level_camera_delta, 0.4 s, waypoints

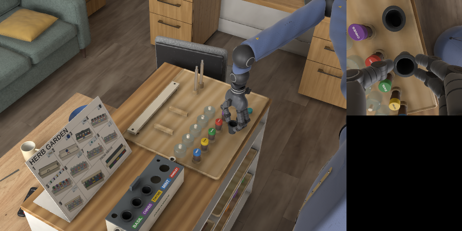R 269 1300 1346, 0 100 0, 62 0 -79, 38, tips 0 -31 176, 15 29 178, -15 30 178. Base. Camera 1407, 0 68 73, 100 0 0

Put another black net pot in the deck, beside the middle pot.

R384455394500498499485t500509498i500492498m500492498 B500500500
